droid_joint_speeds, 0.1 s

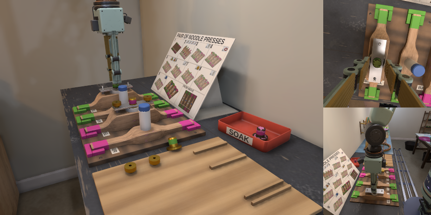R joints -17 33 127 0 20 18, 599 177 117, 0 0 -100, 0 -100 0, 41. Torso joints 146. Camera 398 -697 329, 38 85 -37, 90 -42 -3

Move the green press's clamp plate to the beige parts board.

[0.00, 0.10, 0.04, 0.00, -0.14, 0.00, 0.77, 0.000]
